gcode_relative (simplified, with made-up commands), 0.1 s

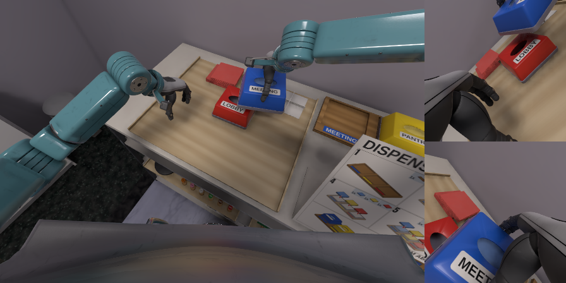R 577 -149 176, 4 3 -100, 99 -17 4, 96, tips 16 -22 117, 21 116 119, 4 116 120. L 514 128 122, 0 0 -100, -88 48 0, 70, tips 15 1 124, 21 -84 125, 4 -84 125. Base. Camera 123 3 565, 51 2 -86, 4 -100 0

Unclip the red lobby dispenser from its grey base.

T1 G91 G1 X2.0 Y-24.8 Z0.5 A0.1 B0.0 C-1.2 S96.0
T2 G91 G1 X7.2 Y-23.6 Z-0.1 A0.0 B0.1 C0.4 S59.5
T2 M100 (thumb) 0.0 1.8 0.0
T2 M100 (index) 0.0 1.0 0.0
T2 M100 (middle) 0.0 1.3 0.0
